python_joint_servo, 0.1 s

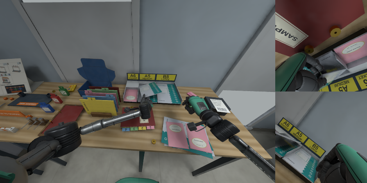R joints -17 50 -2 129 -2 -28 48, 480 -249 996, 62 10 -78, 76 13 63, 0, tips 21 44 80, 18 48 124, 6 44 74, -10 40 66, -22 38 59. L joints 48 16 -74 88 -6 -64 -94, 589 -18 946, 100 1 7, -7 19 98, 0, tips 15 -40 124, 23 -56 125, 5 -54 125, -10 -42 56, -22 -42 51. Torso joints 337. Base. Head 3 38. Camera 105 4 1403, 76 4 -65, 5 -100 0
right.servo_j([-0.302, 0.873, -0.043, 2.249, -0.036, -0.493, 0.846])
right.gripper.move(0.000)
right.move_thumb(0.021, 0.044, 0.080)
right.move_index(0.018, 0.048, 0.124)
right.move_middle(0.006, 0.044, 0.074)
right.move_ring(-0.010, 0.040, 0.066)
right.move_little(-0.022, 0.038, 0.059)
left.servo_j([0.841, 0.282, -1.298, 1.533, -0.108, -1.109, -1.641])
left.gripper.move(0.000)
left.move_thumb(0.015, -0.040, 0.124)
left.move_index(0.023, -0.056, 0.125)
left.move_middle(0.005, -0.054, 0.125)
left.move_ring(-0.010, -0.042, 0.056)
left.move_little(-0.022, -0.042, 0.051)
torso.move(0.337)
base.move(0.000, 0.000, 0.000)
head.move(0.052, 0.663)

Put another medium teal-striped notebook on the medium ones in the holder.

right.move_thumb(0.021, 0.045, 0.080)
right.move_index(0.017, 0.048, 0.124)
right.move_ring(-0.010, 0.040, 0.067)
right.move_little(-0.022, 0.039, 0.060)
left.servo_j([0.844, 0.313, -1.287, 1.560, -0.075, -1.136, -1.663])
left.move_thumb(0.014, -0.058, 0.116)
left.move_index(0.022, -0.049, 0.123)
left.move_middle(0.006, -0.046, 0.122)
left.move_little(-0.021, -0.041, 0.052)
head.move(0.055, 0.662)
